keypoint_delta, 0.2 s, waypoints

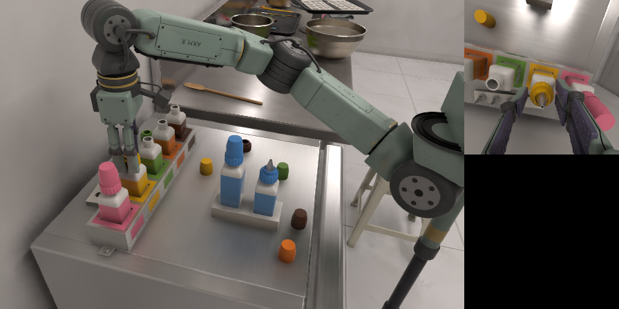R -178 403 543, 0 100 0, -3 0 -100, 44. Base. Camera 538, 3 58 81, 100 -5 0

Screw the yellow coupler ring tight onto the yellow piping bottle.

R500500500485500481516500519 B500500500
